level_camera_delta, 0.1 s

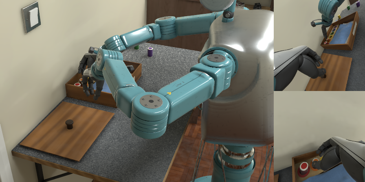R -225 761 1364, -48 86 -19, -39 -2 92, 28, tips 15 25 125, 21 68 125, 4 68 126. L -149 692 1088, -10 99 4, 61 9 -79, 18, tips 15 -31 124, 21 -64 125, 4 -64 125. Base. Camera 845, 1 53 85, 100 -1 0

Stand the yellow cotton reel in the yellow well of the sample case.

R501498503500500500502t500498500i500503500m500503500 L500500500500500500501t500501500i500500500 B500500500
